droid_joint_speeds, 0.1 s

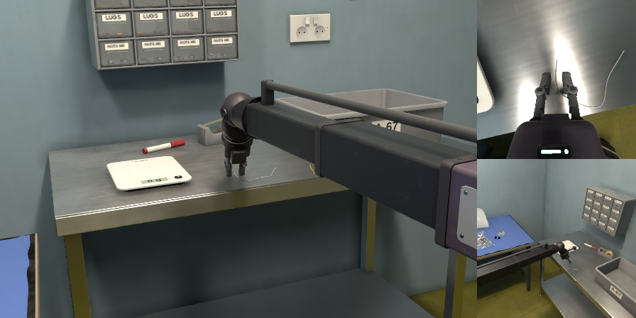R joints 40 232 232 -11 -59 -160, 824 -699 797, 29 -45 -85, -84 -54 0, 18. Torso joints 462. Camera 300 387 1170, 41 -87 -28, -91 -42 -3

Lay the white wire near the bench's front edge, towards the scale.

[0.00, -0.003, -0.003, -0.02, 0.04, 0.01, 0.67, 0.000]
